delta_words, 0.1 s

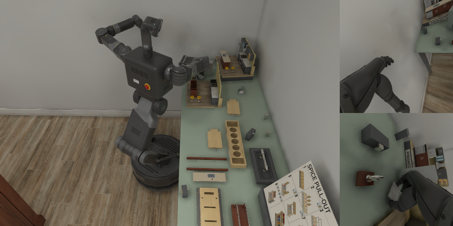R 221 1308 1808, 37 87 -34, 69 0 73, 28, tips 15 17 124, 15 75 125, 6 44 72, -10 40 65, -21 39 58. L -205 1053 2025, 0 100 0, -74 0 -68, 96, tips 15 26 115, 21 -119 116, 4 -120 117, -12 -119 114, -29 -116 93. Base. Camera 2124, -2 69 72, 100 3 0

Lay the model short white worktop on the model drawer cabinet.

R up 4 close 15t501517497i502483497m500500497r500500497l501500497 Lt500500500i500500499l500500500 B500500500
